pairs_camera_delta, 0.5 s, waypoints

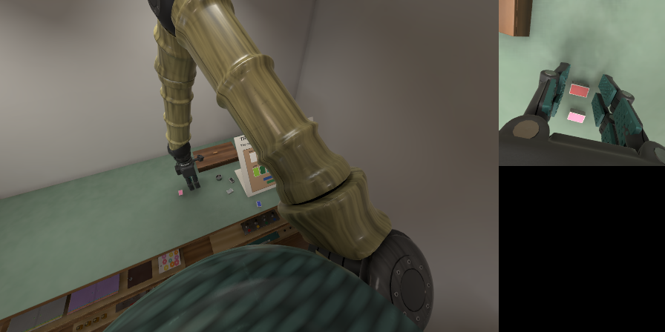R -281 81 851, 0 68 74, 41 67 -62, 44. Base. Head -33 48. Camera 727, 0 -67 -74

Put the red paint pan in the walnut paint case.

position x=-1 y=+12 z=+12 rotation rx=+0.0 ry=-0.6 rz=-0.6 | base forward=+0 left=+0 turn_left=+0.0
